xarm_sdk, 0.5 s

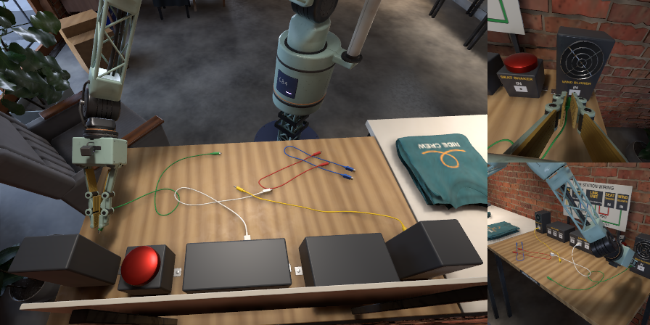R 1113 81 114, 59 56 -58, 69 -73 0, 10. Camera 982 574 770, -40 -42 -82, -71 70 -1
arm.set_servo_cartesian([1112.6, 81.1, 113.8, -179.7, -54.6, 43.3])
arm.set_gripper_position(50)

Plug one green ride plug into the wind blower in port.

arm.set_servo_cartesian([1156.1, 87.1, 76.5, -180.0, -56.2, 55.6])
arm.set_gripper_position(0)
